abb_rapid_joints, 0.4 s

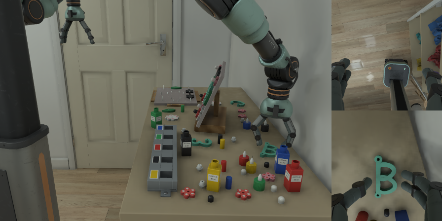R joints -16 52 52 68 -54 61, 230 -660 30, 0 0 -100, -13 -99 0, 52, tips 0 -36 145, 12 34 146, -12 34 146. L joints 35 -7 79 -6 -115 91, 579 187 287, 0 0 -100, 0 -100 0, 126, tips 0 75 145, 12 -74 147, -12 -74 147. Torso joints 930. Base. Camera -626 -549 420, 91 24 -33, 25 -97 0
T_ROB_R: MoveAbsJ [-16.2,51.6,52.2,68.2,-53.9,61.4], vmax, fine, tool0;
T_ROB_R: g_MoveTo 52.4;
T_ROB_R: Set_thumb [0.0,-35.6,145.1];
T_ROB_R: Set_index [11.5,33.9,146.3];
T_ROB_R: Set_middle [-11.5,33.9,146.5];
T_ROB_L: MoveAbsJ [35.2,-6.9,79.5,-6.2,-114.8,91.4], vmax, fine, tool0;
T_ROB_L: g_MoveTo 126.1;
T_ROB_L: Set_thumb [0.0,75.1,145.4];
T_ROB_L: Set_index [11.5,-74.1,146.5];
T_ROB_L: Set_middle [-11.5,-74.1,146.5];
Set_torso [930.2];
Set_base [0.0,0.0,0.0];

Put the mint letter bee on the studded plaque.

T_ROB_R: MoveAbsJ [-11.7,48.9,46.5,66.0,-53.7,57.0], vmax, fine, tool0;
T_ROB_R: g_MoveTo 52.6;
T_ROB_R: Set_thumb [0.0,-34.9,145.1];
T_ROB_R: Set_index [11.5,34.2,146.4];
T_ROB_R: Set_middle [-11.5,34.1,146.5];
Set_base [0.2,0.1,0.0];
